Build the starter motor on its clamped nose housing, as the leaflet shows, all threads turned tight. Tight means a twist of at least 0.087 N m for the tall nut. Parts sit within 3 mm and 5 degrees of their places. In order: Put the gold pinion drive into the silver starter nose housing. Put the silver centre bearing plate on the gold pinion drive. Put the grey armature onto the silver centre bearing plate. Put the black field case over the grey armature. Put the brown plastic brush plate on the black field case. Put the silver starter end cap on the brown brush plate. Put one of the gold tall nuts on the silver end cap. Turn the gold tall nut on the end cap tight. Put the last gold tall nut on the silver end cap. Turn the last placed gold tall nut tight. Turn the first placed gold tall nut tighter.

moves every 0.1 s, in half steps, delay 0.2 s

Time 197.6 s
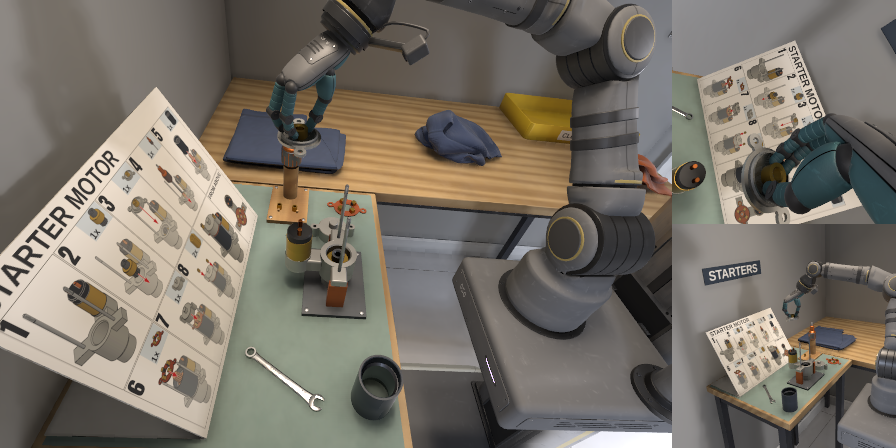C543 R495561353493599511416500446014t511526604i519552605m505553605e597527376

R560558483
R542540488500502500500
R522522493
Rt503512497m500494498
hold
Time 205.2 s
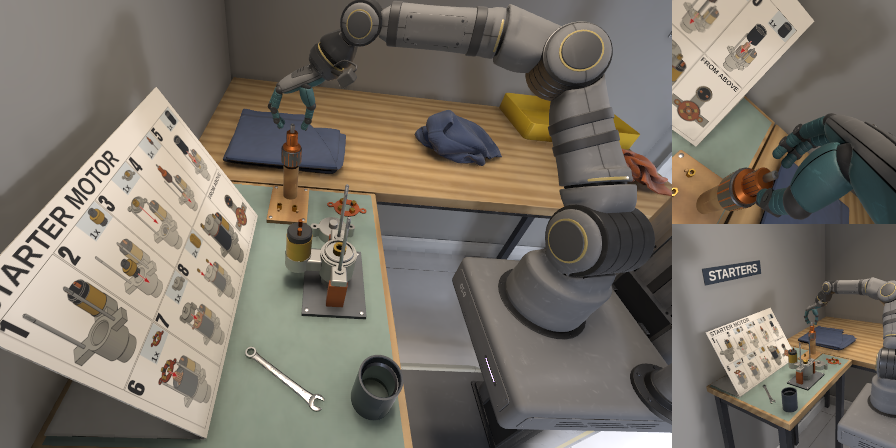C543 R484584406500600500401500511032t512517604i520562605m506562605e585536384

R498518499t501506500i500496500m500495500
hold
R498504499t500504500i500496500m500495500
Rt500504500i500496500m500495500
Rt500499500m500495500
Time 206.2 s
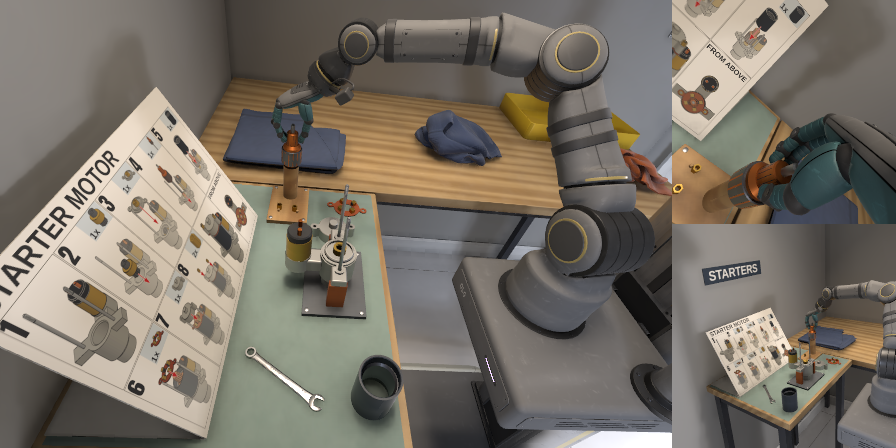C543 R484590406500600501401500511019t513521605i521553605m506553606e585537385

Rt501512497i499495498m500493497
R500496500t500509498i499496499m500494498
R500476500t501510497i499495498e503502503
R500452500t501512497i499494498m500494498
R500428500t501513496i499493498m500493497
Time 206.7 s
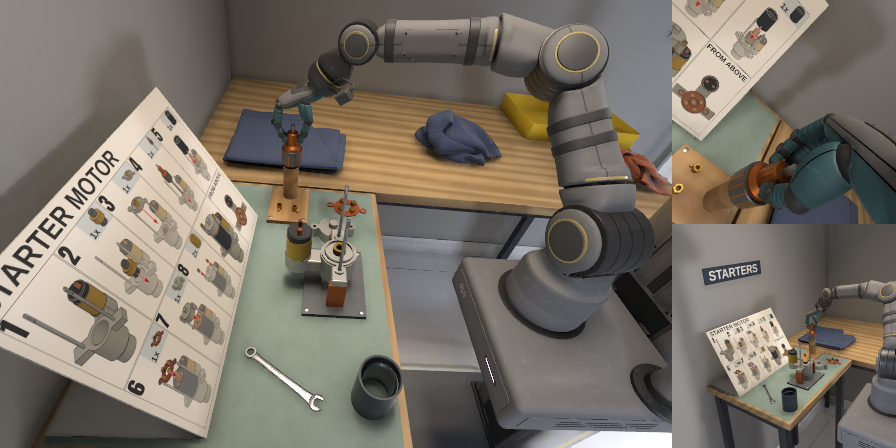C543 R484590406500600500401500511017t513523604i520552605m505552605e586537385

R500414500t501515496i499493498m500491496
R498404499t501517495m500490496
R500406494t501518494i499492497m499490495
R502416473500496500500
R503432444500490500500
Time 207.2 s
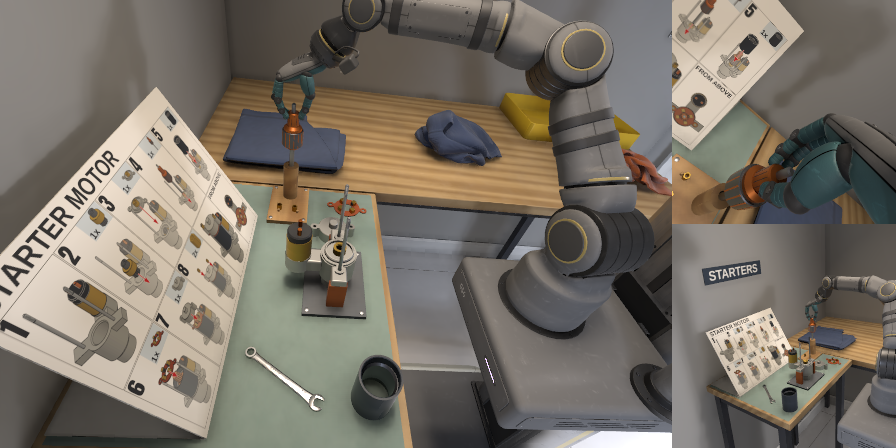C543 R484573406500600500401500511016t513524604i520551605m506553606e584535382

R505456412500484500500
R509478389501482498500e522472474
R521494381500482497500e536468470
R534496381500482497500e546466465
R551496388498482499500e558464460
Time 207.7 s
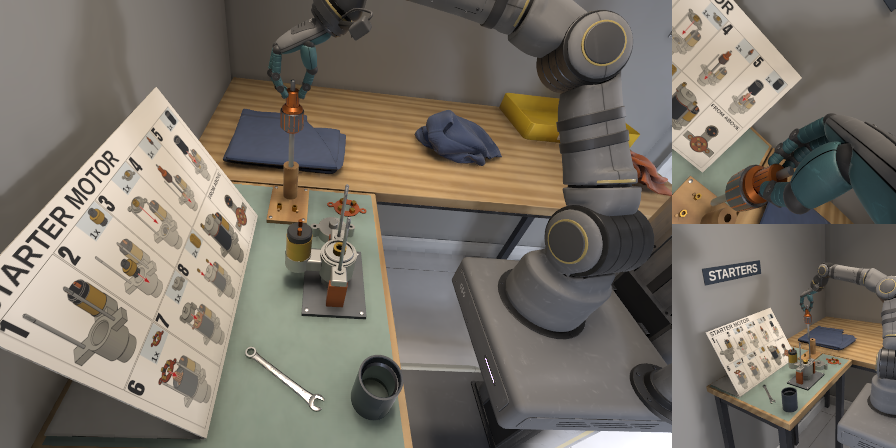C543 R485562389500600501400500501015t513524604i520551605m504552605e588529376

R564496392500484500500e568468458
R573498397498486499500e574476463
R576500399500486497500e572486478
R575498406500488497500
R569500414498488499500
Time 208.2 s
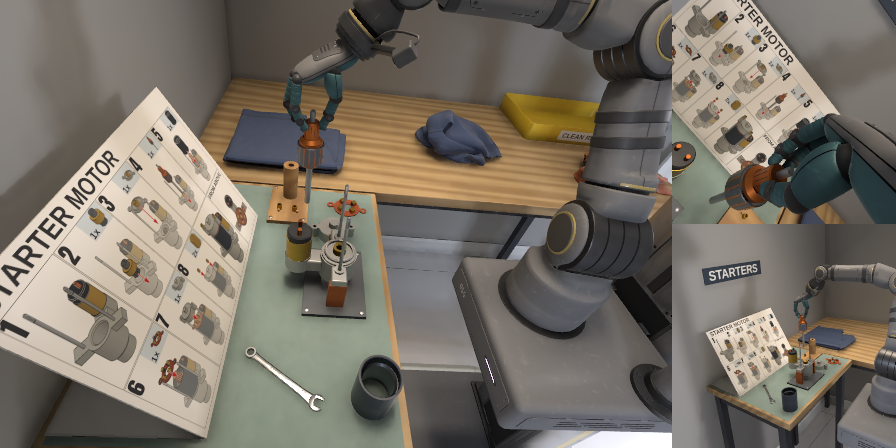C543 R498562364501600501401501488015t513524604i520551605m504552605e603522367

R551508438498492499500
R529518464
R512516486
hold
hold
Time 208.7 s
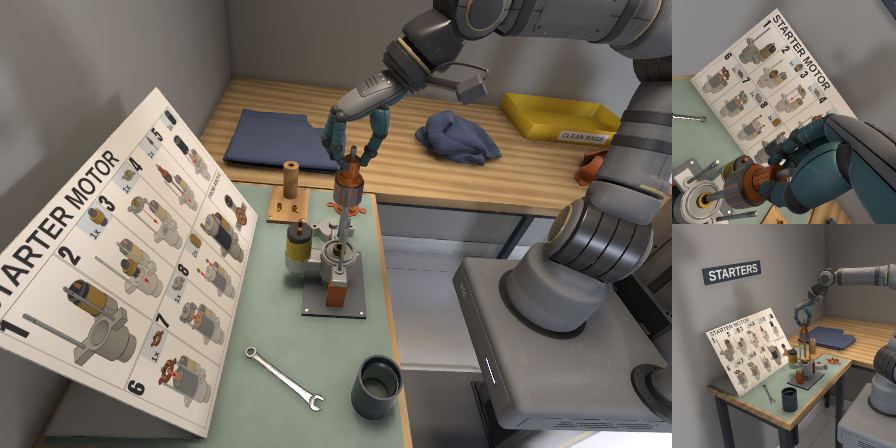C543 R509565349502600502402502482015t513524604i520551605m504552605e611523368

R500496500500498500500
hold
hold
R496496499
R491496498
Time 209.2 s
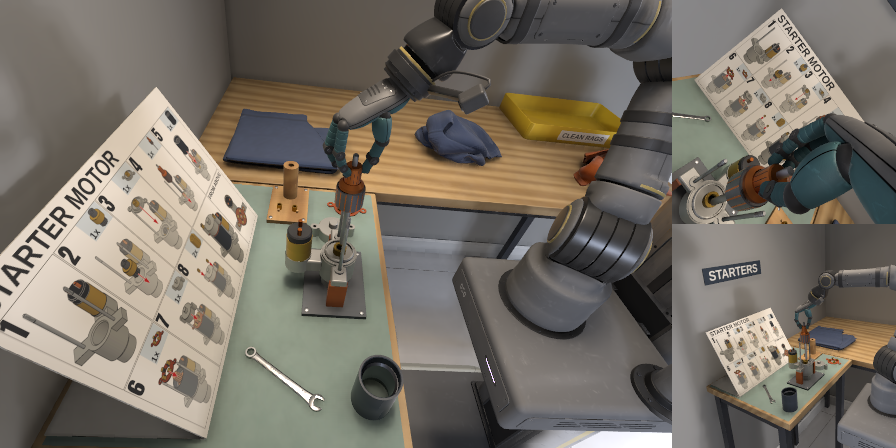C543 R510566348502600501402502481015t513524604i520551605m504552605e611523368

hold
Rt500517494
hold
hold
R499504502
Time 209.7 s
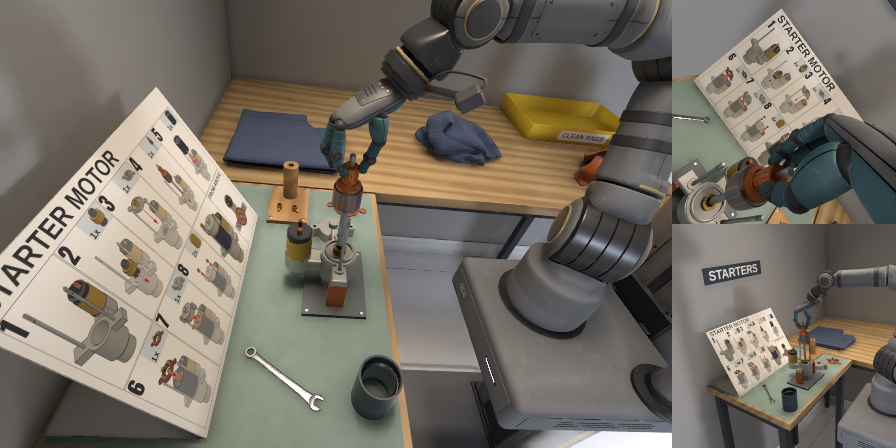C543 R509566348502600501402502481015t513524604i520551605m504552605e610523368

R500508503
R500512503
R499508502
R499504502
hold
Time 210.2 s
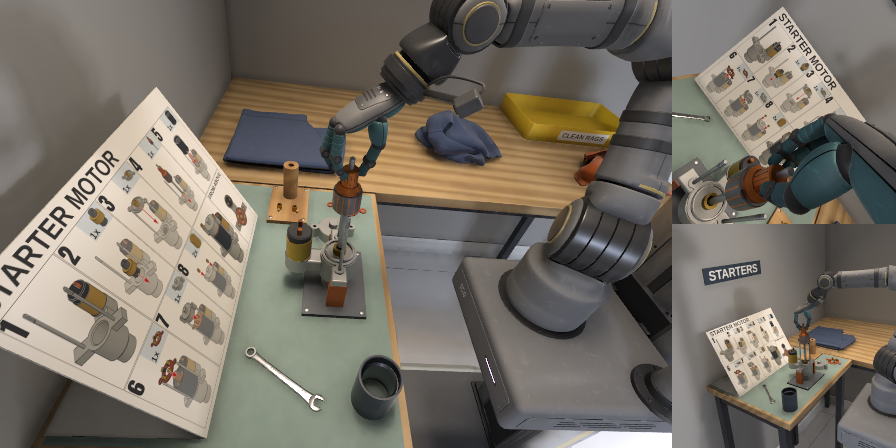C543 R509568348502600501402502481015t513524604i520550605m504552605e611523368

R500498500
hold
hold
R503508500500502503500
R506520500500502506500
R506528500
